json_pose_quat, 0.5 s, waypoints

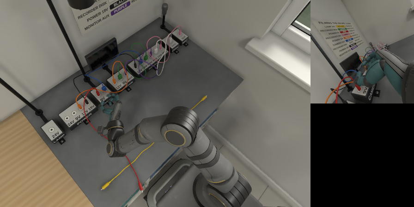R 606 67 929, 99 4 -10, 6 -98 16, 12, tips 14 22 91, 14 57 92, 5 37 63. Base. Camera 213 205 1655, 29 -34 -90, -70 -72 5
{"arm": {"position": [0.606, 0.067, 0.929], "rotation": [0.041, 0.738, 0.077, 0.669], "gripper": 0.012, "thumb": [0.014, 0.022, 0.091], "index": [0.014, 0.057, 0.092], "middle": [0.005, 0.037, 0.063]}, "base": [0.000, 0.000, 0.000]}

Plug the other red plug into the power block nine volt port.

{"arm": {"position": [0.546, 0.043, 0.943], "rotation": [-0.047, 0.655, 0.395, 0.642]}}
